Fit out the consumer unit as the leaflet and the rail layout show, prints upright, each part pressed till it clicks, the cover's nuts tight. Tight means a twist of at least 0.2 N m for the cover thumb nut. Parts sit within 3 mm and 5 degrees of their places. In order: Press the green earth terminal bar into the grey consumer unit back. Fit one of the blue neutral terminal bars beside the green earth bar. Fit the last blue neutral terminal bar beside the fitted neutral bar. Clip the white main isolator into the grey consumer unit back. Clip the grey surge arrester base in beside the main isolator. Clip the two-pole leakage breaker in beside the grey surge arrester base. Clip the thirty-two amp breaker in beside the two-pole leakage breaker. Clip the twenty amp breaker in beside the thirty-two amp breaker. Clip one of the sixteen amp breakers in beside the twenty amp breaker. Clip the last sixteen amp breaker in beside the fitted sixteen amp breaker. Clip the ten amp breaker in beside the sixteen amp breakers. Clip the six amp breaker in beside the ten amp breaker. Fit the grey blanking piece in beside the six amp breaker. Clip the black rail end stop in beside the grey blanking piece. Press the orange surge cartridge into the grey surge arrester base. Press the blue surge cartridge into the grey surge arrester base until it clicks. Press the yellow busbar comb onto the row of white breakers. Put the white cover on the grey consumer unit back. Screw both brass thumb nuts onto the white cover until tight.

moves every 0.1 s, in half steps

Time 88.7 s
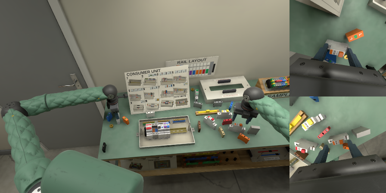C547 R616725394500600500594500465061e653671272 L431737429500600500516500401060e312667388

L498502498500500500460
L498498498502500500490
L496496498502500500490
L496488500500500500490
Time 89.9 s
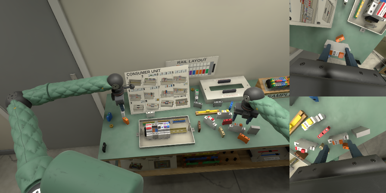C547 R616725394500600500594500465061e653671272 L448711423500600500514500401044e325655396

L617490455500506498500e607488559
L615496453500506498500
L615496453
L615496453500504500500
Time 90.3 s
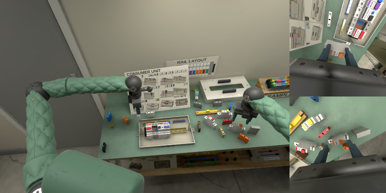C547 R616725394500600500594500465061e653671272 L473710414500600500511500401044e347652407

L615498455500506500500e625496540
L617498455500506498500e625498534
L613496455500504498500e626496526
L609496456500504498500
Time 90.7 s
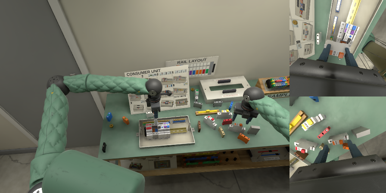C547 R616725394500600500594500465061e653670272 L499710405500600500507500400044e373650415

L600496460500504498500
L582500466500504498500
L561506474
L536524485500502500500
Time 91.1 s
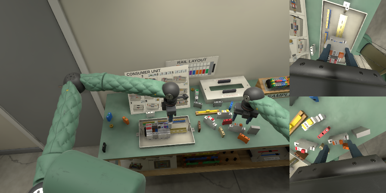C547 R616725394500600500594500465061e653670273 L518711398500600500505500400044e392650417

L515542491
L502554496
L498552498
L498538498
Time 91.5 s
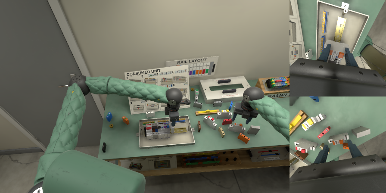C547 R616725394500600500594500465061e653670273 L520722397500600500504500400044e396656418

L498520498
hold
hold
hold
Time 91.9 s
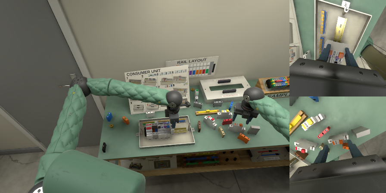C547 R616725394500600500594500465061e653670272 L520725397500600500504500400044e396658418

hold
hold
L496496500
hold
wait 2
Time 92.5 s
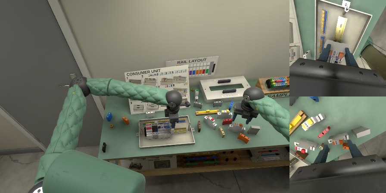C547 R616725394500600500594500465061e653670272 L520725397500600500504500400044e396658418

L496504500
L494514499
L492524497
L494532497
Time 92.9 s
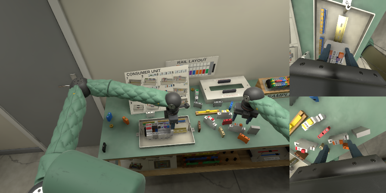C547 R616725394500600500594500465061e653670272 L519729397500600500504500400044e395660418

L496534498e510518501
L496528498e510514501
L498520498e510520501
L498518498e510520501
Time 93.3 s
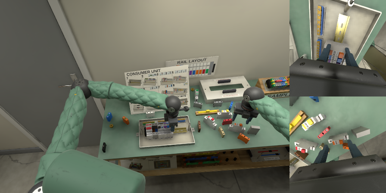C547 R616725394500600500594500465061e653670272 L519735397500600500504500400044e396663418

L496518498
L496524500
L496532500
L498536500
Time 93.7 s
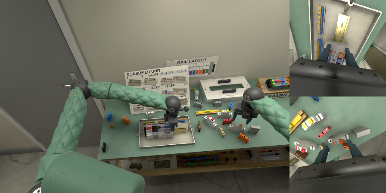C547 R616725394500600500594500465061e653671273 L519735397500600500504500400044e396663418

hold
L498534500
L498524500
L498510500
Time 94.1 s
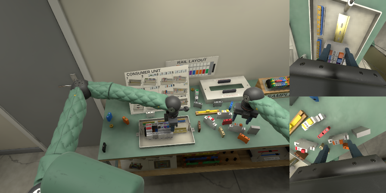C547 R616725394500600500594500465061e653671273 L519735397500600500504500400044e396663418

L498500500
L498492498
L498490498
hold
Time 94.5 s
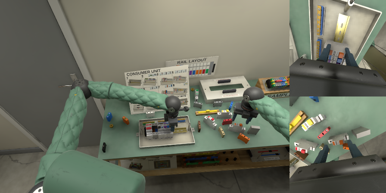C547 R616725394500600500594500465061e653671273 L519735397500600500504500400044e396663418

hold
hold
R498506496
R498518496
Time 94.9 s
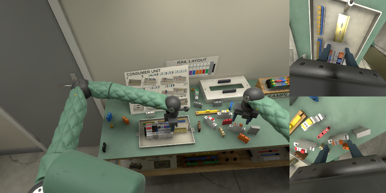C547 R616726394500600500594500465061e653671272 L519735397500600500504500400044e396663418

R498540496
R498554498500498500500
R498546498
R498528498500500500460
